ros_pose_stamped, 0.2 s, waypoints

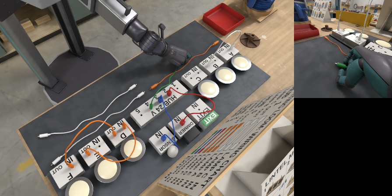R 708 70 -3, -4 53 -85, 99 10 1, 8, tips 18 29 104, 18 66 105, 7 36 87, -8 32 78, -18 32 70. Base. Camera 880 -593 769, -23 43 -87, 88 48 1
pose: {position: {x: 0.7082, y: 0.0696, z: -0.0029}, orientation: {x: -0.643, y: -0.714, z: -0.188, w: 0.201}}
gripper: {position: 0.0079}
thumb: {thumb_x: 0.0178, thumb_y: 0.0285, thumb_z: 0.1039}
index: {index_x: 0.0182, index_y: 0.0664, index_z: 0.1048}
middle: {middle_x: 0.0065, middle_y: 0.0364, middle_z: 0.0868}
ring: {ring_x: -0.0082, ring_y: 0.0317, ring_z: 0.0779}
little: {little_x: -0.0181, little_y: 0.0320, little_z: 0.0704}
base: {forward: 0.0000, left: 0.0000, turn_left: 0.000}

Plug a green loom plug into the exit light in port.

pose: {position: {x: 0.7080, y: 0.0695, z: -0.0041}, orientation: {x: -0.644, y: -0.714, z: -0.187, w: 0.201}}
gripper: {position: 0.0076}
thumb: {thumb_x: 0.0176, thumb_y: 0.0278, thumb_z: 0.1042}
index: {index_x: 0.0180, index_y: 0.0668, index_z: 0.1053}
middle: {middle_x: 0.0057, middle_y: 0.0362, middle_z: 0.0867}
ring: {ring_x: -0.0083, ring_y: 0.0317, ring_z: 0.0775}
little: {little_x: -0.0182, little_y: 0.0322, little_z: 0.0712}
base: {forward: -0.0001, left: -0.0002, turn_left: 0.000}
